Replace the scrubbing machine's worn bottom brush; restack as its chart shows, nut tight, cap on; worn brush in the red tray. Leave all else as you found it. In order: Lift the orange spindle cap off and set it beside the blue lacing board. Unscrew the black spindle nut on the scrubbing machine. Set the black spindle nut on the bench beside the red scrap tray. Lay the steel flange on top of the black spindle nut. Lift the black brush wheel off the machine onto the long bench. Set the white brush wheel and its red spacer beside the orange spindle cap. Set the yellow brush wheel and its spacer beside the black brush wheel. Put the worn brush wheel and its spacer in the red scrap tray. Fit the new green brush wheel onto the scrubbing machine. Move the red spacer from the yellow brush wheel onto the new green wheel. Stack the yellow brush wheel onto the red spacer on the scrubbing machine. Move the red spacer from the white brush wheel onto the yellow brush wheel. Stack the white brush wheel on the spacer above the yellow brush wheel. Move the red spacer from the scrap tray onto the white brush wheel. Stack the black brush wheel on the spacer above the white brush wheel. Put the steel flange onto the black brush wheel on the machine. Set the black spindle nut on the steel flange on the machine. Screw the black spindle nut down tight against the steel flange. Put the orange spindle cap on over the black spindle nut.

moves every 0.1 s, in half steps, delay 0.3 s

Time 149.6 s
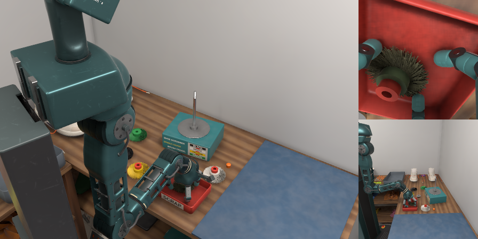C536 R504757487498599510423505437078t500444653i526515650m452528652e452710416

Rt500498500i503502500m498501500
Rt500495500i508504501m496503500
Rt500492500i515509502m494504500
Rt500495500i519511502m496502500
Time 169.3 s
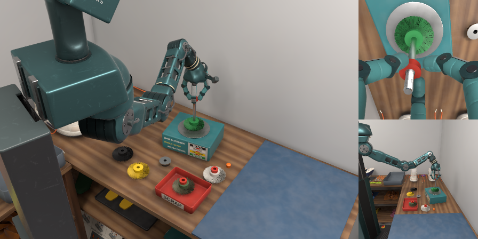C536 R513703560500600501408500461024t500478652i513508650m481511652e479666493

R499538496536500496500
R499540496534500495500
R500542497528500497500
R500548500517500500500
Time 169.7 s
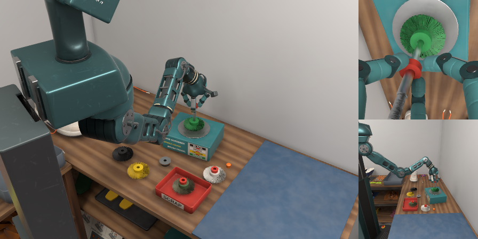C536 R513711560503598521408511462024t500478652i513508650m481511652e476680483

R500554500
R500544500
R500528500t500503499m504497498
R500514500t500501500m501499500
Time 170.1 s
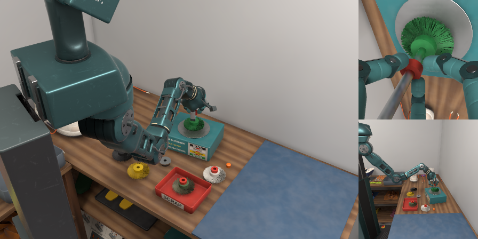C536 R513722560505591540408520465024t500478652i513508650m481511652e474691471

Rt500499500m499500500
R500502500t500499500i501501500m499501500
Rt500498500i502501500m498501500
Rt500498500i503502500m498501500
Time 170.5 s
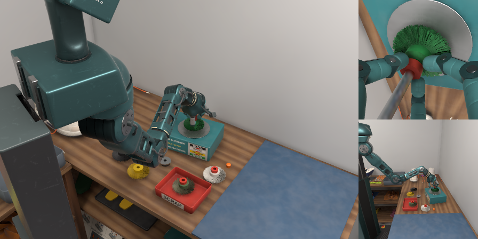C536 R513727560505591540408520465024t500477652i513508650m480511652e473693470

Rt500498500
Ri505503501
Ri505503502
R500492493t500495500i509505502m496502500
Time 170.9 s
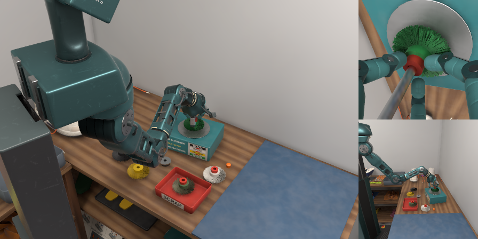C536 R513727560505591540408520465029t500475652i516509650m478513652e473693470

R498478484497498500500t500490500i512507501m491505500
R496470464494496499500t500485500i515509501m487507500
R494472438493494500500t500483500i516509500m485509500
R491476417490490500500t500483500i516509500m484509500
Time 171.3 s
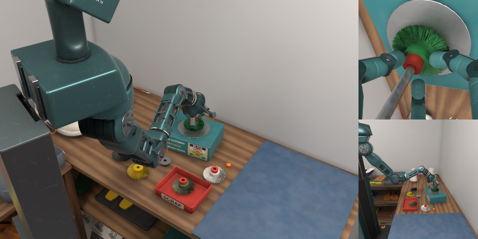C536 R513726559505592540408520465039t500471653i523513652m476514653e473693469

R487478408489488498500t500483500i516509500m484509500
R475486409487488499500t500484500i516509500m485509500
R459498414484488499500
R442512424482486499500
